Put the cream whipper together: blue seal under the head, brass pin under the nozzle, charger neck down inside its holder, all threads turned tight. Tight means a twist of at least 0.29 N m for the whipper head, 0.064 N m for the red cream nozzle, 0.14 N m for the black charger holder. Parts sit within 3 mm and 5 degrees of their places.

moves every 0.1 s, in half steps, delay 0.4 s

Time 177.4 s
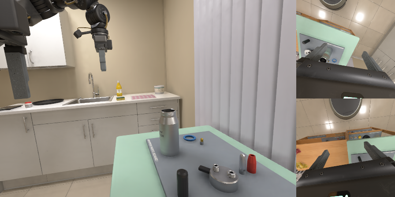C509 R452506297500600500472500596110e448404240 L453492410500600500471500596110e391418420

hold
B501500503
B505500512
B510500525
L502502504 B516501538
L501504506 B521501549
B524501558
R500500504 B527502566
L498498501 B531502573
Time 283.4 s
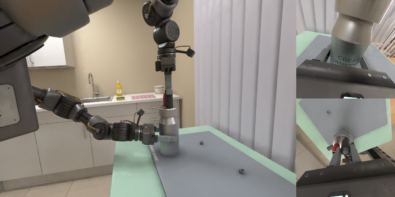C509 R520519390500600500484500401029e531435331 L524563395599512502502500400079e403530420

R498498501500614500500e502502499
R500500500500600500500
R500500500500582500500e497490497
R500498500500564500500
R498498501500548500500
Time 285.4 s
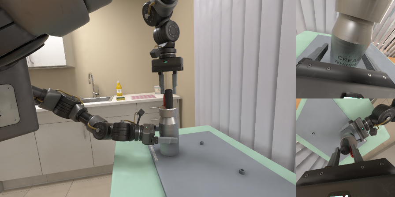C509 R519519390500600500407500537036e530434331 L524563395599512502502500400110e403530420

R499474498500500500505 L470496501
R499456498 L449492499
R497444499500500500522 L434492500
R498436501e471450489 L420490499
R498436501500500500515e464444490 L413488498
R500446500 L413488498
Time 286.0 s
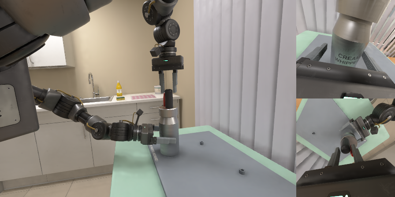C509 R520516390500600500407500537036e529432330 L521562395599512503503500400110e399530423

R498458501 L418488498
R500478500 L436492499
L455496499
L478498499
hold
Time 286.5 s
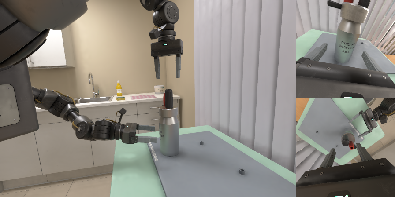C509 R519503390500600500407500537066e524423328 L503560395599513503503500400110e388531432

hold
L500500500
hold
hold
hold
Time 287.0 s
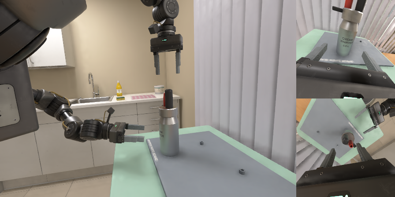C509 R519500390500600500407500537066e523422328 L493559394599512502503500400110e381532435

R500502500
hold
hold
hold
hold
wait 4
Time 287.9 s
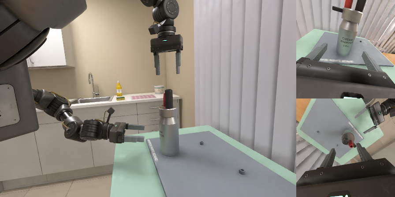C509 R519500390500600500407500537066e523422328 L493559394599512502503500400110e381532435

hold
hold
hold
hold
hold
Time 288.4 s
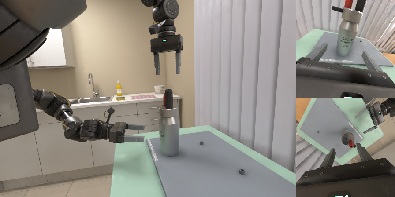C509 R519500390500600500407500537066e523422328 L493559394599512502503500400110e381532435

done
